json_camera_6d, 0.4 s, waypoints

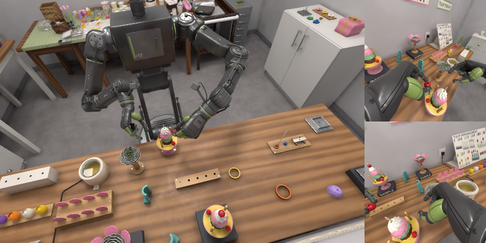R -171 51 790, 65 68 33, -48 71 -52, 18, tips 15 24 125, 15 71 126, 6 43 74, -10 40 66, -21 39 60. L -27 39 741, -64 28 72, 31 -76 58, 6, tips 15 -32 124, 16 -60 125, 7 -45 63, -10 -42 56, -22 -41 51. Base. Camera 820, -6 -62 -79
{"right": {"position": [-0.171, 0.051, 0.790], "rotation": [0.587, -0.187, -0.788, -0.477, 0.707, -0.523], "gripper": 0.018, "thumb": [0.015, 0.024, 0.125], "index": [0.015, 0.071, 0.126], "middle": [0.006, 0.043, 0.074], "ring": [-0.010, 0.040, 0.066], "little": [-0.021, 0.039, 0.060]}, "left": {"position": [-0.027, 0.039, 0.741], "rotation": [-0.706, -0.590, -0.393, 0.312, -0.756, 0.576], "gripper": 0.006, "thumb": [0.015, -0.032, 0.124], "index": [0.016, -0.060, 0.125], "middle": [0.007, -0.045, 0.063], "ring": [-0.010, -0.042, 0.056], "little": [-0.022, -0.041, 0.051]}, "base": [0.000, 0.000, 0.000]}

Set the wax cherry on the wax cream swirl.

{"right": {"position": [-0.172, 0.052, 0.790], "rotation": [0.588, -0.183, -0.788, -0.478, 0.707, -0.521], "gripper": 0.019, "thumb": [0.015, 0.024, 0.125], "index": [0.015, 0.070, 0.126], "middle": [0.006, 0.043, 0.074], "ring": [-0.010, 0.040, 0.065], "little": [-0.022, 0.039, 0.059]}, "left": {"position": [-0.046, 0.001, 0.742], "rotation": [-0.686, -0.631, -0.362, 0.385, -0.737, 0.555], "gripper": 0.000, "thumb": [0.017, -0.048, 0.119], "index": [0.018, -0.044, 0.119], "middle": [0.007, -0.045, 0.063], "ring": [-0.011, -0.042, 0.057], "little": [-0.021, -0.041, 0.052]}, "base": [0.000, 0.000, 0.000]}
